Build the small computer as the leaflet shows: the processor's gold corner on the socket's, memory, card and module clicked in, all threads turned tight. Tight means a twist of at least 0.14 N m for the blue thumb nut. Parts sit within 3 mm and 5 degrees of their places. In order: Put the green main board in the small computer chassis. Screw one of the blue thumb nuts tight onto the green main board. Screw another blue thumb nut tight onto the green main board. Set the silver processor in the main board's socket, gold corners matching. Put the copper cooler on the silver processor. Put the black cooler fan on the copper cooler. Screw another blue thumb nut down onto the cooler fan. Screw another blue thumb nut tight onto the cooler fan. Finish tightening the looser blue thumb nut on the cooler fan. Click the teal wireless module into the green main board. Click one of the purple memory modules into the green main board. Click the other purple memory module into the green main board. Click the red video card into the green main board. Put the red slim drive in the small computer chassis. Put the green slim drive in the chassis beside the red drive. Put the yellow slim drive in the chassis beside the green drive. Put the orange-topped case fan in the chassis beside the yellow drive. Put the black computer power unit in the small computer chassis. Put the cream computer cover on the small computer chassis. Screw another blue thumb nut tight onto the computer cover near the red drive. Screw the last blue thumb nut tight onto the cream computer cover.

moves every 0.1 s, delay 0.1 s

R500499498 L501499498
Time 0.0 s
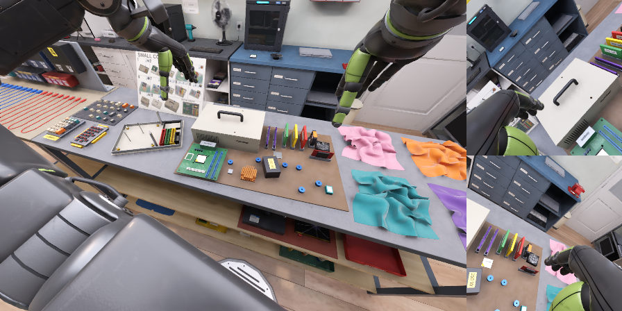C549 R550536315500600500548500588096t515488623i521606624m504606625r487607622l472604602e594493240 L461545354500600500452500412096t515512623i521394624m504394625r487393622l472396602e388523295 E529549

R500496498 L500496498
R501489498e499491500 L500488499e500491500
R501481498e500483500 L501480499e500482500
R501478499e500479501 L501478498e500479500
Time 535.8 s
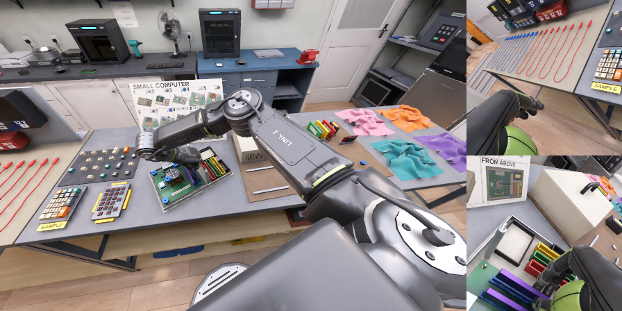C548 R457626346499600501584500555002t515538624i523555625m506556625r490543556l478542551e506549326 L357584244500600500589500455096t515512623i521394624m504394625r487393622l472396602e384578169 E472548

R502504499
hold
R502503500
hold
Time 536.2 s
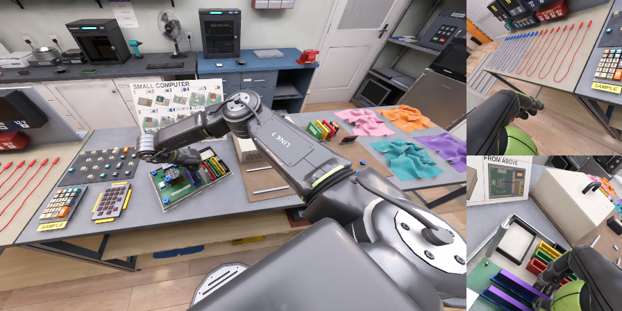C548 R457626346499600502583500555002t515538624i523555625m506556625r490543556l478542551e506549327 L357584244501600500589500455096t515512623i521394624m504394625r487393622l472396602e384578169 E472548

hold
R501498499500501500500
R501493499
R501493499
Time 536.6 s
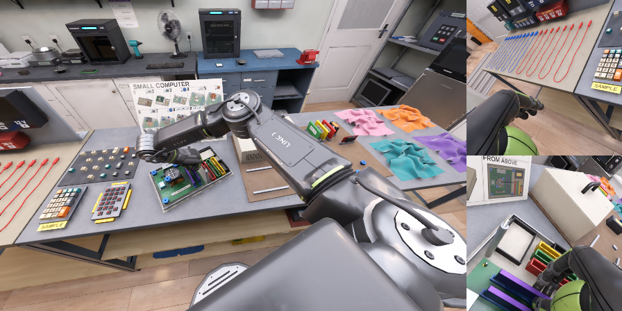C548 R457625346499600501584500555002t515538624i523555625m506556625r490543556l478542551e506548326 L357584244501600500589499455096t515512623i521394624m504394625r487393622l472396602e384578169 E472548

hold
hold
hold
R502499500500501501500
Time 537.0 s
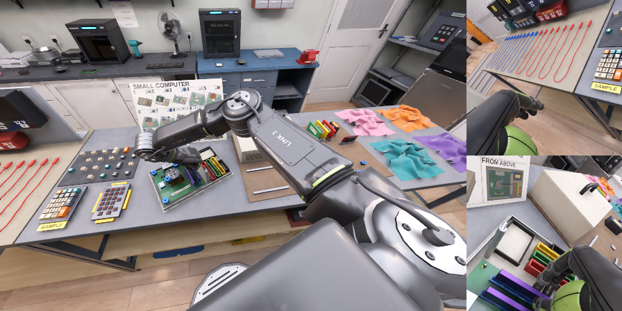C548 R457625345499600501584500555002t515538624i523555625m506556625r490543556l478542551e506548326 L357584244500600500589500455096t515512623i521394624m504394625r487393622l472396602e384578169 E472548

R502499500499501502500
R502499499498500503500
hold
R502499500499501502500
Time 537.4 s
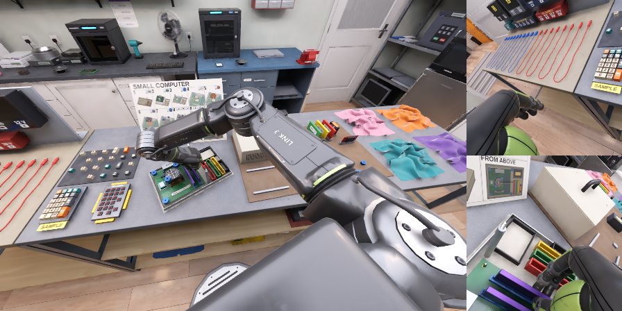C548 R457625345496600500584504554002t515538624i523555625m506556625r490543556l478542551e507548327 L357584244501600500589500455096t515512623i521394624m504394625r487393622l472396602e384578169 E472548

hold
R501499500500500501500
hold
hold
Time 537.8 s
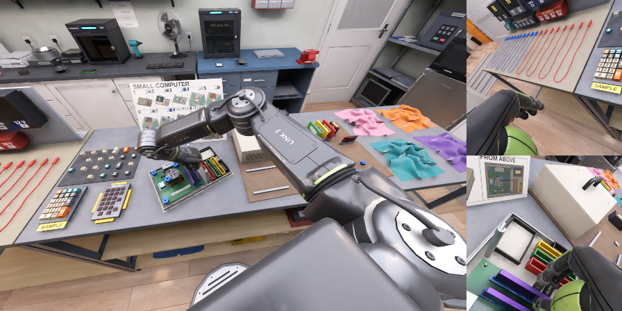C548 R457625345494600499584505554002t515538624i523555625m506556625r490543556l478542551e508548328 L357584244500600500589500455096t515512623i521394624m504394625r487393622l472396602e385578169 E472548

hold
R502502499
R502505499
R501505499
R501504499
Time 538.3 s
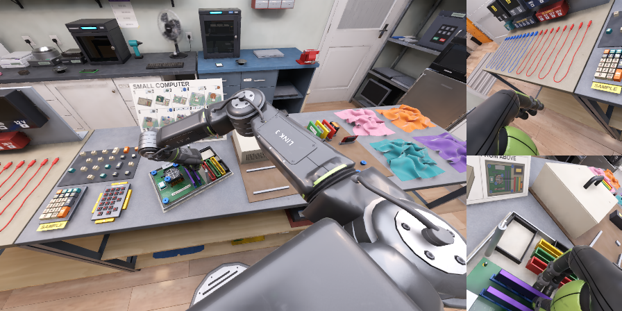C548 R457627345494600499584505554002t515538624i523555626m506556625r490543556l478542551e508549328 L357584244500600500589500455096t515512623i521394624m504394625r487393622l472396602e384578169 E472548

hold
hold
hold
hold
Rt501508497i499495498m500497499
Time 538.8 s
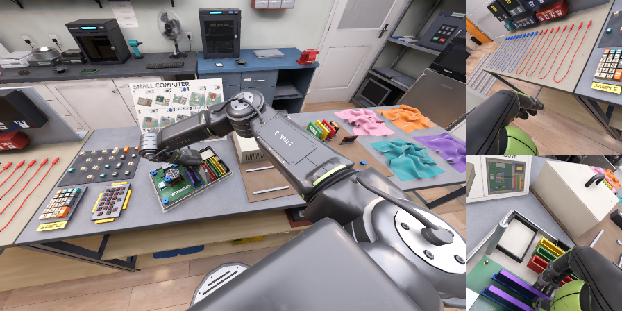C548 R457627345494600499584505554002t515538624i523555626m506556625r490543556l478542551e508549328 L357584244500600500589500455096t515512623i521394624m504394625r487393622l472396602e385578169 E472548

Rt500502500i500499500m500499500
Rt500499500i500501500m500501500
Rt500497500i500503500m500503500
Rt500495500i500504500m500505500
hold
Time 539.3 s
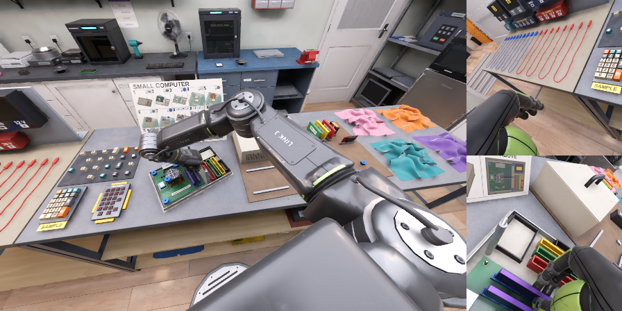C548 R457627345494600499584505554006t515537624i524558626m506559625r490543556l478542551e508549328 L357584244500600500589500455096t515512623i521394624m504394625r487393622l472396602e384578169 E472548

Ri500502500m500501500
Rt500494501
hold
Rt500493501
Rt500493501
R500497499t500492501
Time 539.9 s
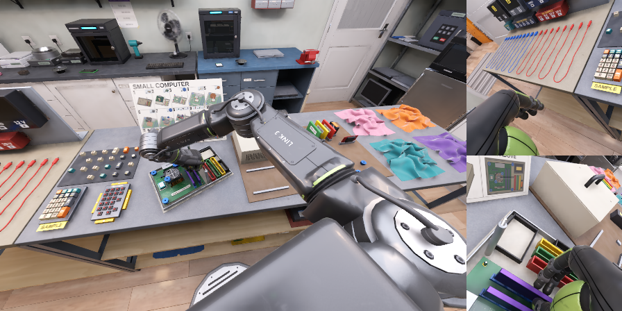C548 R457627345494600499584505553010t515536624i524561626m506561625r490543556l478542551e508549328 L356584244500600500589500455096t515512623i521394624m504394625r487393622l472396602e384578169 E472548

R500494499
R500491498t500492502
R500491498t500492502
R500492499
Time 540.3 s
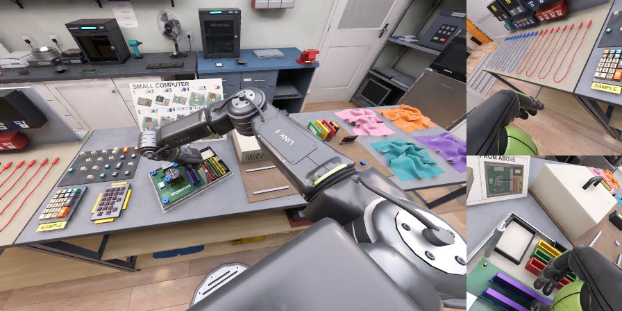C548 R457625345494600499584505553014t516532624i524561626m506561625r490543556l478542551e508548328 L356584244501600500589500455096t515512623i521394624m504394625r487393622l472396602e384578169 E472548

R501495499
Rt500499500i500501500r500499502l500499501
Rt500504499r500498504l500499503
Rt500505499m500501500r500499503l501498506
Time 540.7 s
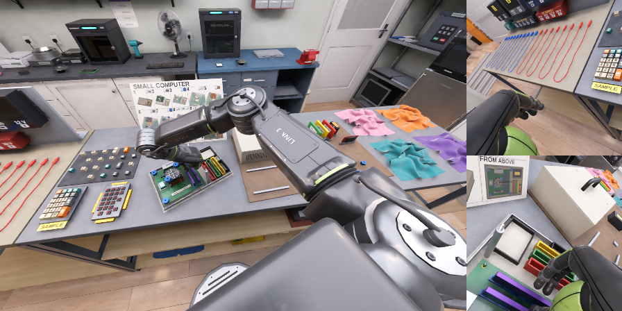C548 R457624345494600499584505554017t515528625i524561626m506561625r490542558l478541552e508547328 L357584244501600500589500455096t515512623i521394624m504394625r487393622l472396602e385578169 E472548

Rr500499506
R501498500t500506500i500494500m500495500r500499507l501499506
R501497500500499498500t500506500m500495500
R500496500500498496500t500505500i500493500m500495500
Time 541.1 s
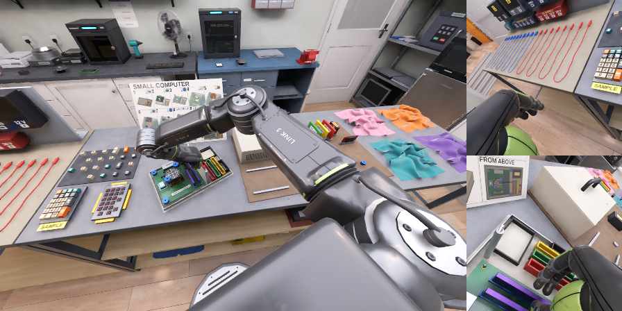C548 R457623345496600499584504554007t515535625i524557626m506557625r490540565l479539559e508547328 L357584244500600500589500455096t515512623i521394624m504394625r487393622l472396602e384578169 E472548

R500496501500498496500t500505500i500493500m500495500
R501497501500498497500t500505500m500495500
Rt500505500m500495500
Rt500504499i499497499m500498499
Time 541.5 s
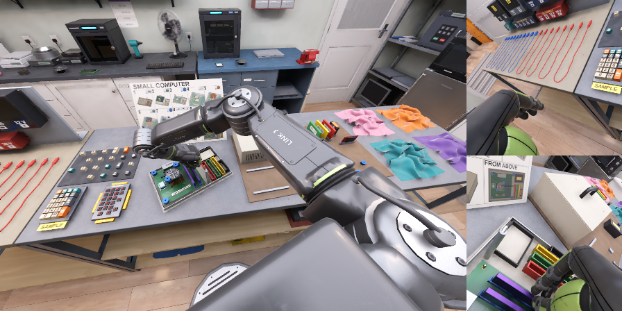C548 R457622346500600499583500556000t515540625i524551626m506552625r490540566l479539560e506547327 L357584244501600500589500455096t515512623i521394624m504394625r487393622l472396602e385578169 E472548

Rt500509497i499495498m500496498r500500499l500500499
Rt501513495i498494497m499494497r500500497l500500497
Rt501507498i499498499m500497499l501500497
Rt501503499i500501500m500499500r500500497
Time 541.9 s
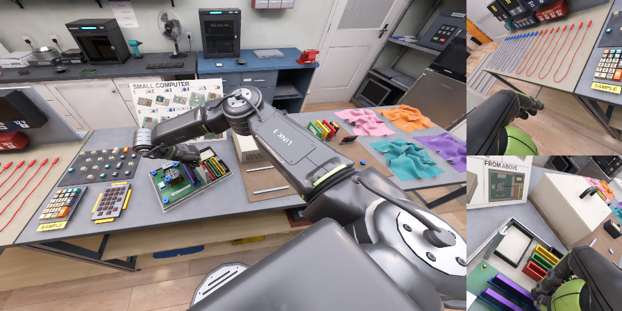C548 R457622346500600499583500556000t514542624i523548625m506550625r490540563l479539557e506547327 L357584244500600500589500455096t515512623i521394624m504394625r487393622l472396602e384578169 E472548

Rr500500497l500501498
Rr500501498
Rr500501500
Rl500500501
Rr500500501
hold
Rt500504498
hold
Ri501501500
Rt501505499r500500499l501500499
